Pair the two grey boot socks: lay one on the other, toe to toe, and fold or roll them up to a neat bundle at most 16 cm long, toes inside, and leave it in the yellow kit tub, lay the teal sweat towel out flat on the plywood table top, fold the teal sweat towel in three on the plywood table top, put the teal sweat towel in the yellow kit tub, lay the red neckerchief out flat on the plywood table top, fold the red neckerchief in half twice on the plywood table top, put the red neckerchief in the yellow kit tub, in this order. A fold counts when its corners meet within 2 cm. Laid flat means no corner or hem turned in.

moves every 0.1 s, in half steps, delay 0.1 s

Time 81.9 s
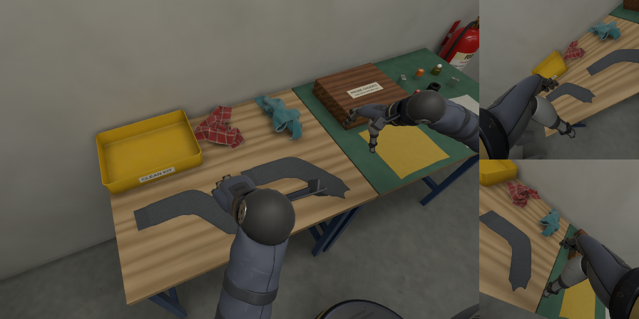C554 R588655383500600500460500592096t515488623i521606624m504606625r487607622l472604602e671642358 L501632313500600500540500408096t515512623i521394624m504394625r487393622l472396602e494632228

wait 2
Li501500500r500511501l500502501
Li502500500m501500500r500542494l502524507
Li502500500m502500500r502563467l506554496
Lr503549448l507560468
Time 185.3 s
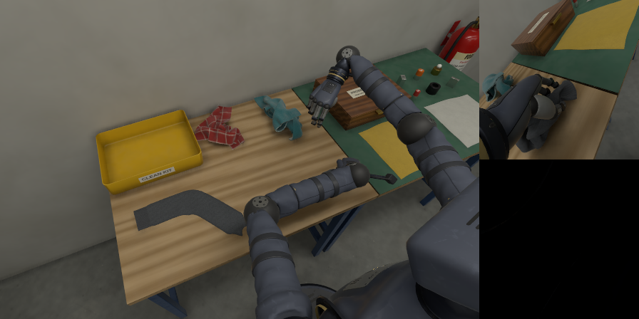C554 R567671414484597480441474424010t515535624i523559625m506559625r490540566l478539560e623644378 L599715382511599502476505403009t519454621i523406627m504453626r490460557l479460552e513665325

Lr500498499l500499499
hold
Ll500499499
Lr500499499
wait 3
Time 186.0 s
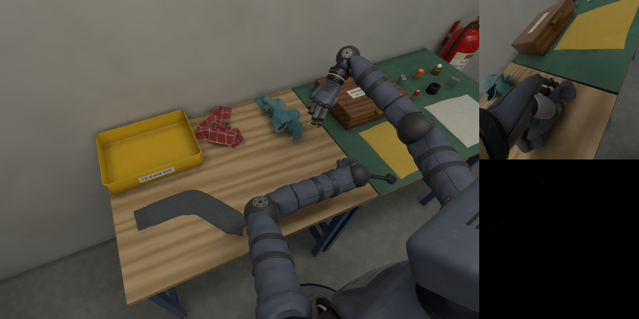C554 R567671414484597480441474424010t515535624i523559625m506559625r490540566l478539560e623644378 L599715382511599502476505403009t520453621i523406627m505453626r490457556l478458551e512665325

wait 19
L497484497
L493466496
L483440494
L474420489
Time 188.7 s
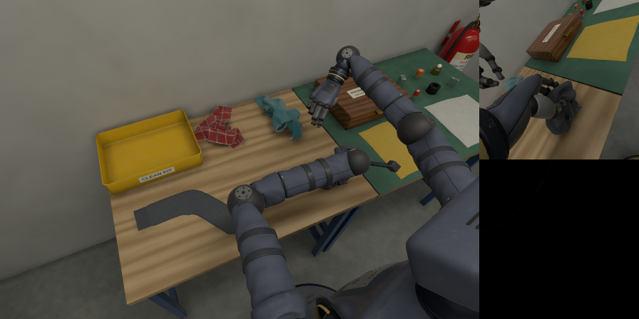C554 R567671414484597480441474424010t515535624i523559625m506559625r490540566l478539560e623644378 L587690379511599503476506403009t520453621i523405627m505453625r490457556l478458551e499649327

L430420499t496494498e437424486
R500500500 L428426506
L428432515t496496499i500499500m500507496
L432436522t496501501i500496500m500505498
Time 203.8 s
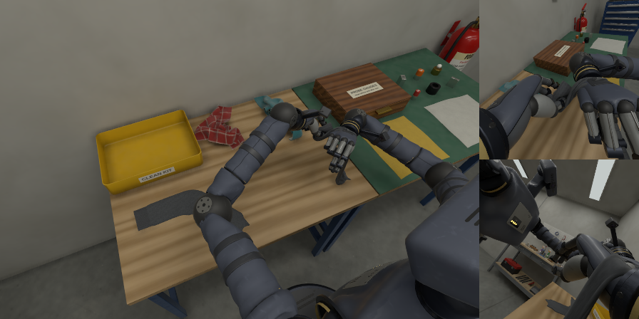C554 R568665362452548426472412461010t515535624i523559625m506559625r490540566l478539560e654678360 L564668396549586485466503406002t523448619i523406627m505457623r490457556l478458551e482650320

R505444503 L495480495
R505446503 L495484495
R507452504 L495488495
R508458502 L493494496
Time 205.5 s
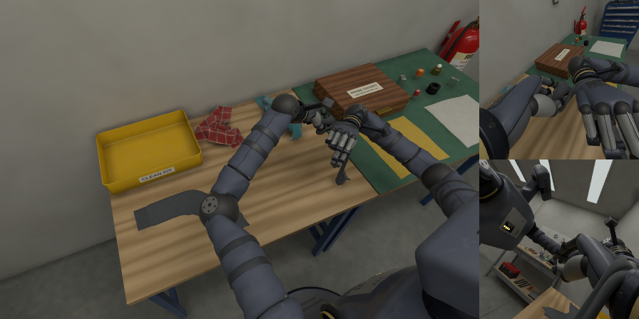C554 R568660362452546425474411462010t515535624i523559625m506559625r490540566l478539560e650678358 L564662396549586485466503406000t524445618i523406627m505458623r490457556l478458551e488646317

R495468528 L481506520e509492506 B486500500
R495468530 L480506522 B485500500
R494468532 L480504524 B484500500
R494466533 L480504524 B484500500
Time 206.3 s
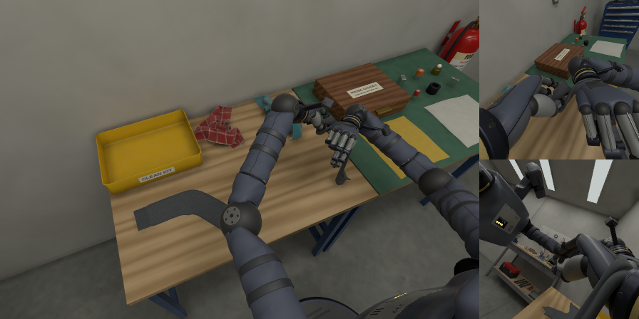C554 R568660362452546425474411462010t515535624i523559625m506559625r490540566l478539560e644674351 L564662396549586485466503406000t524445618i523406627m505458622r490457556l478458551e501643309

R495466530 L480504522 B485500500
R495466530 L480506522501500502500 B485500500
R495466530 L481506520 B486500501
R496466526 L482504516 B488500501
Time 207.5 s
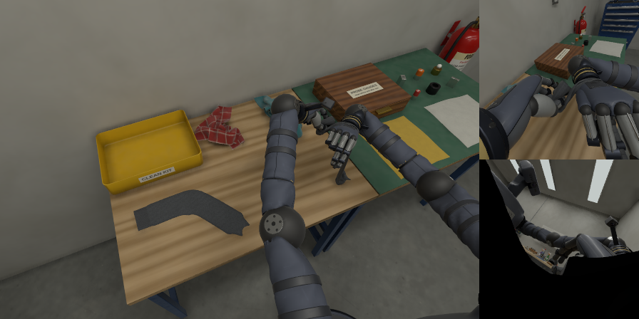C554 R568660362453546425474411462010t515535624i523559625m506559625r490540566l478539560e637668345 L564662396548586485466503406000t524445618i523406627m505458622r490457556l478458551e520635302

hold
hold
R503494486500500500500 L503494488
R505494481 L504494483
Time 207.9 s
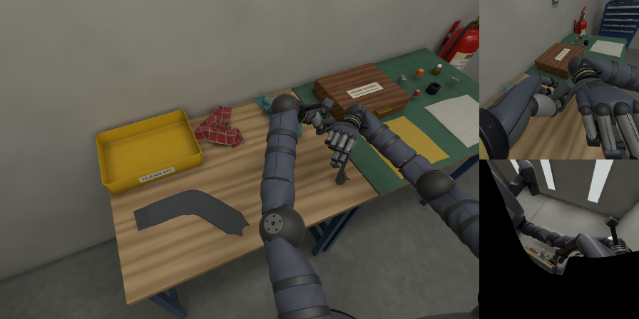C554 R568661361451538422478407469010t515535624i523559625m506559625r490540566l478539560e636671343 L565662395548586485466503406000t524445618i523406627m505458622r490457556l478458551e520636302

R510488476 L506496475e453512488
R513486472 L508496469500500498500t493502501e442506485
R516492469 L509498463e444506486
R519490466 L512498460e452506488
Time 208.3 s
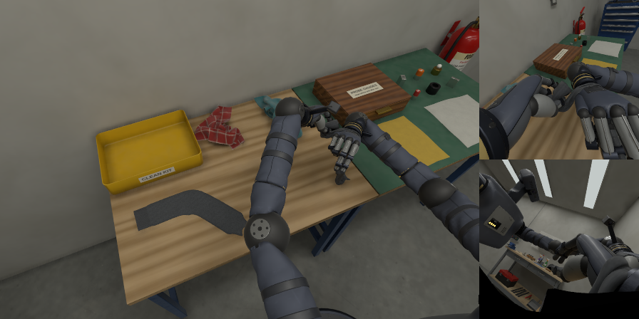C554 R570660355452540422477408467010t515535624i523559625m506559625r490540566l478539560e642675342 L567661390548586485466503406000t524445618i523406627m505459622r490457556l478458551e510637300

R520488464 L514498460e460506488
R520488464 L512498460
R520492464 L512500460
R518494463 L512504460
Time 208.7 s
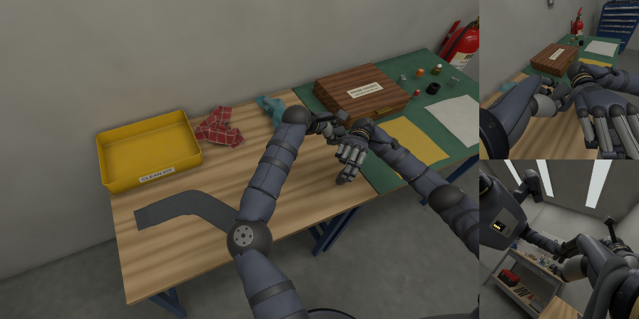C554 R573660348452540422477408467010t515535624i523559625m506559625r490540566l478539560e649679339 L570661382548586485466503406000t524445618i523406627m505459622r490457556l478458551e502638297

R518496463515504491500 L512506460
R520496464e536506487 L512506460
R520498462e535508484 L514506460
R520498462e541502486 L512506460
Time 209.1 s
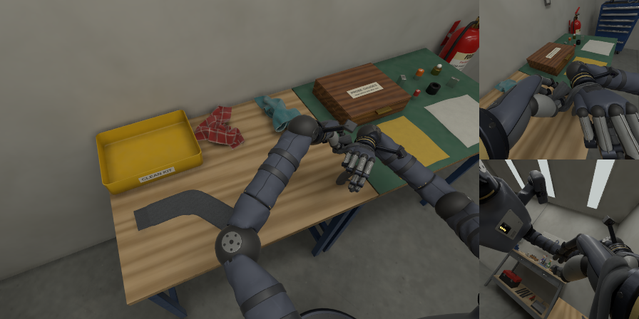C554 R577661341453540421478408466010t515535624i523559625m506559625r490540566l478539560e655683335 L573662375548586485466503406000t524445618i523406627m505459622r490457556l478458551e496640294

R520498462 L512508460
R518500461 L512508460
R518502463 L514510460
R518504463 L514512462
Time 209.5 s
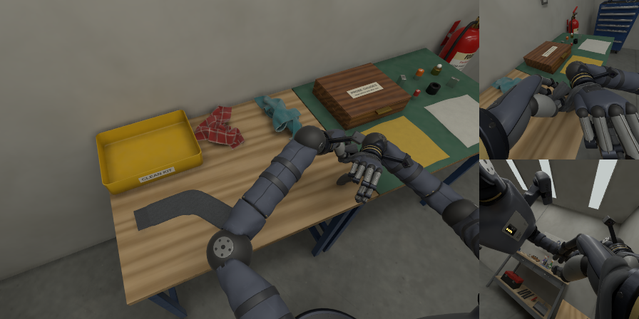C554 R580663334453540421478408466010t515535624i523559625m506559625r490540566l478539560e660686331 L576664367549586485466503406000t524445618i523406627m505459622r490457556l478458551e492641292

R520506462e540500481 L514516462
R520508462e533508477 L514516462
R518510463e535506478 L512516462
R518510463 L512518462
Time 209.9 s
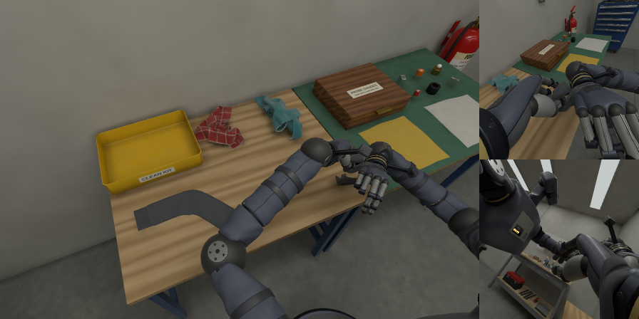C554 R583667327454540421478408466010t515535624i523559625m506559625r490540566l478539560e664690325 L580668361549586485466503406000t524445618i523406627m505459622r490457556l478458551e490642290

R518508463 L512518462
R517508465 L513516466
R514504470 L509510473
R512500478 L505506479
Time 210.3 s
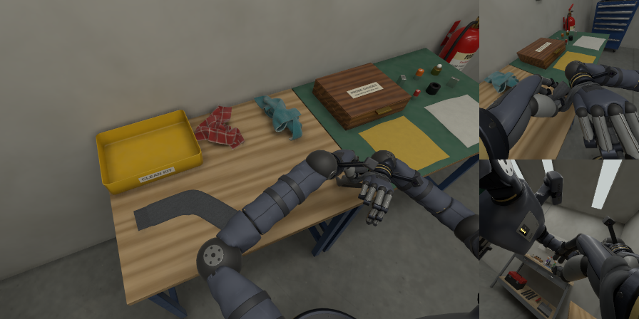C554 R585670321454540421479408466010t515535624i523559625m506559625r490540566l478539560e668692322 L582671355549586485466503406000t524445618i523406627m505459622r490457556l478458551e488644289

R508496485
L501502490
hold
hold
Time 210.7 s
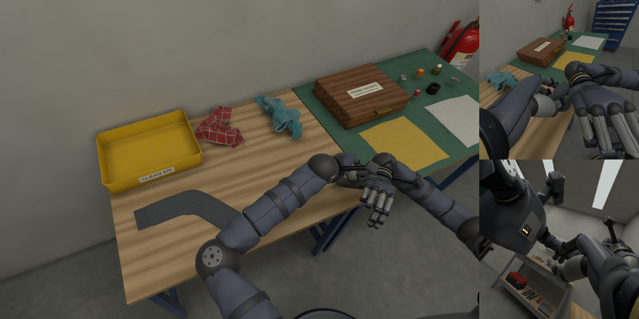C554 R586670321455540420479408466010t515535624i523559625m506559625r490540566l478539560e668692321 L582671354549586485466503406000t524445618i523406627m505459622r490457556l478458551e488644289

hold
R507496487 L502502490
R509502482 L504508484
R512508476 L508516477
R514514470 L509520471
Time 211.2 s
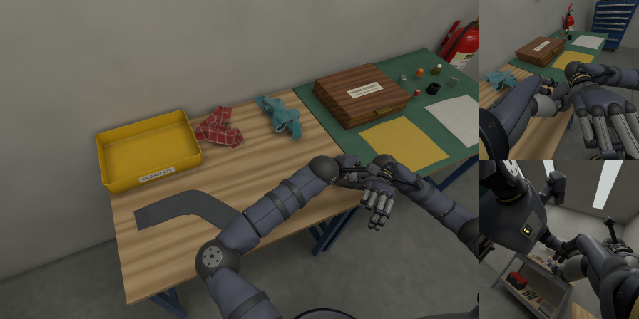C554 R587672319455540420479408466010t515535624i523559625m506559625r490540566l478539560e670692320 L583673352549586485466503406000t524445618i523406627m505459622r490457556l478458551e487645288

R515518465 L510524468
R517520465 L511526466
R517522465 L513526466
R518522463 L513528466
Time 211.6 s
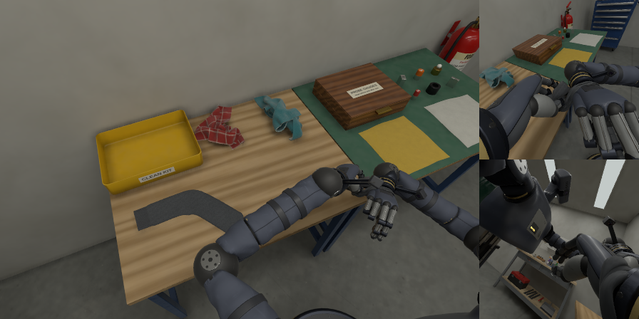C554 R589677314455541420479409465010t515535624i523559625m506559625r490540566l478539560e673694315 L586678347549586485466503406000t524445618i523406627m505459622r490457556l478458551e486648287

R517522465e550484475 L513530466
R517524465e550482475 L510530468
R515526467 L510532469
R515528467 L509532471
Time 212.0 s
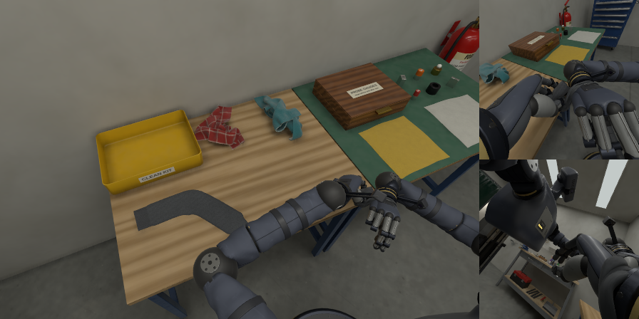C554 R591683309456541420479409465010t515535624i523559625m506559625r490540566l478539560e677694311 L588685342549586485466503406000t524445618i523406627m505459622r490457556l478458551e486652286

R515530467 L509532471
R514530469 L509534471
R514530469 L509534473
R514532469 L509536473
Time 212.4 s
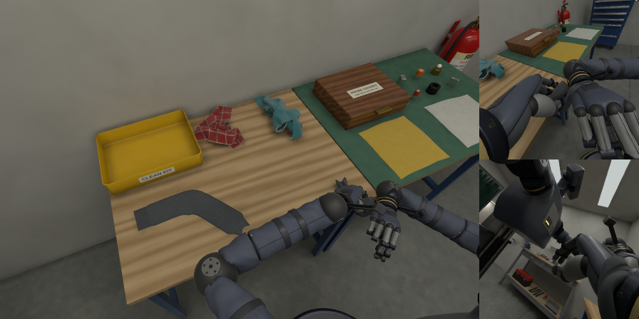C554 R593690304456542421478409464010t515535624i523559625m506559625r490540566l478539560e679696307 L590692337549586485466503406000t524445618i523406627m505459622r490457556l478458551e486657284

R514534469 L508536475
R514534470 L508538475
R513534472 L508538477
R513536474e537488474 L505538479
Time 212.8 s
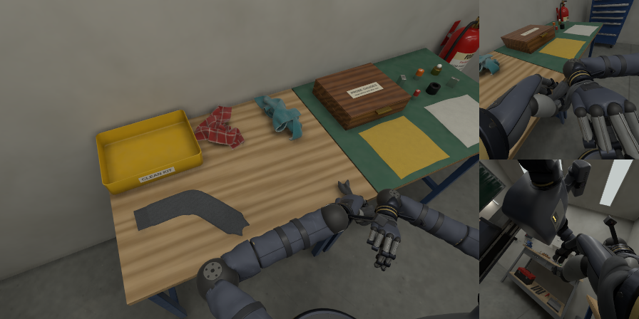C554 R595697301457543421478410463010t515535624i523559625m506559625r490540566l478539560e681697304 L592699334549586485466503406000t524444618i523406627m505459622r490457556l478458551e486662283

R512536476e536488474 L504538483
R510534476e532490473 L504536483
R510526478 L504528484
R509518482 L503520488
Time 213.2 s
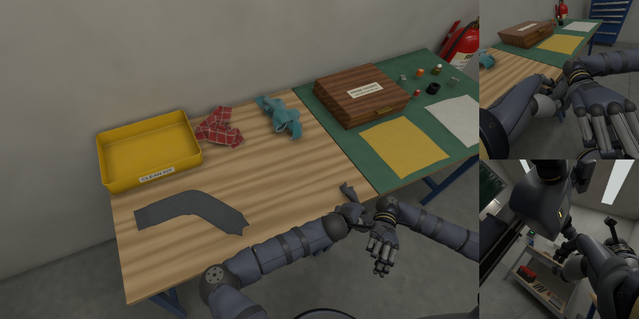C554 R596704298457544421478410462010t515535624i523559625m506559625r490540566l478539560e682697302 L592706331549586485466503406000t525444617i523406627m505459622r490457556l478458551e487667281

L502510492
R505504487
L500504494
hold
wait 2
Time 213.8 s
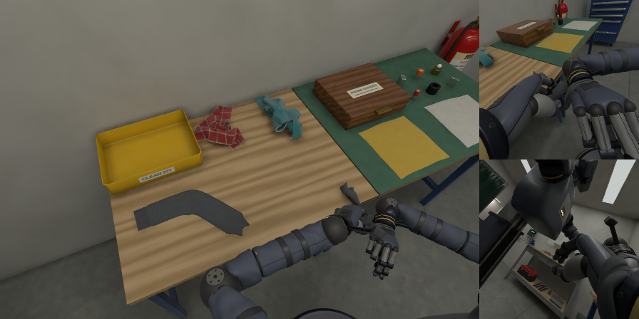C554 R596705298457545422477411461010t515535624i523559625m506559625r490540566l478539560e682697302 L593707331549586485466503406000t525444617i523406627m505459622r490457556l478458551e487668281

B499500500
B497500500
B494500500
B492500500
B490500500
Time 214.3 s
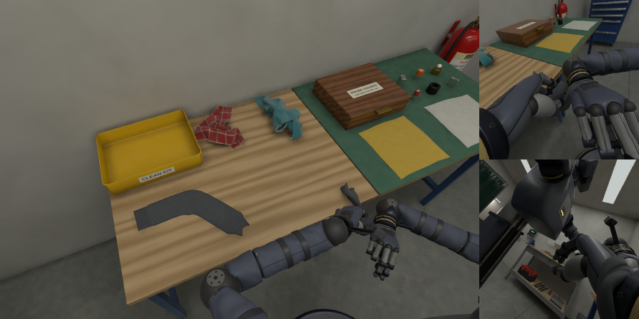C554 R597705297457545422477411461010t515535624i523559625m506559625r490540566l478539560e683697300 L593707329549586485466503406000t525444617i523406627m505459622r490457556l478458551e488668279

B488500500
B487500500
B486500500
B485500500
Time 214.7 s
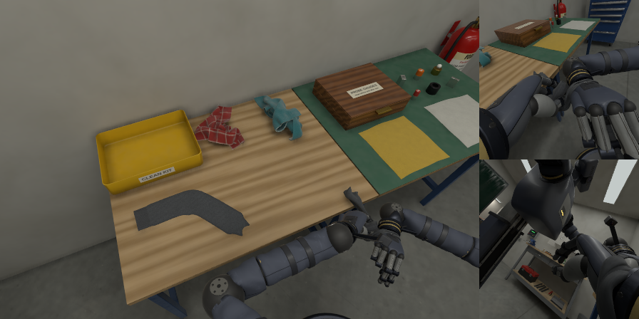C554 R599705292457545422477411461010t515535624i523559625m506559625r490540566l478539560e685697295 L595707325549586485466503406000t525444617i523406627m505459622r490457556l478458551e490668274

B484500500
B484500500
B484500500
B485500500
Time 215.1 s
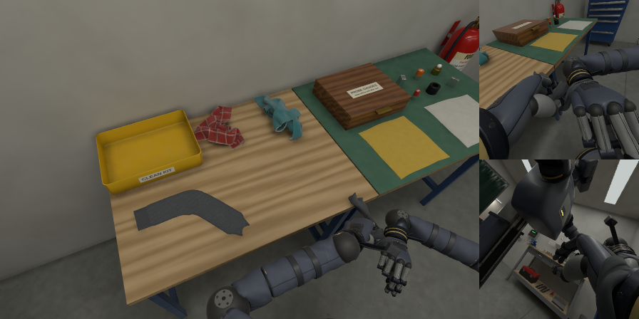C554 R602705286457545422477411461010t515535624i523559625m506559625r490540566l478539560e688697289 L598707318549586485466503406000t525444617i523406627m505459622r490457556l478458551e493668268

B486500500
B487500500
Lt493505502i500498500m501500500 B488500500
Lt492509504i500496499m501498501 B490500500
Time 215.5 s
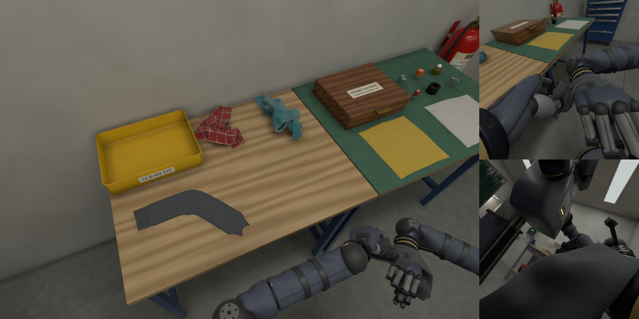C554 R605705279454546424474411461010t515535624i523559625m506559625r490540566l478539560e693696282 L601707312548586485466503406000t524445618i523406627m505460622r490457556l478458551e495668263

Lt492511504i500496499m500497501 B492500500
Lm500497502r500500501 B494500500
Ll500500501 B496500500
R500500500
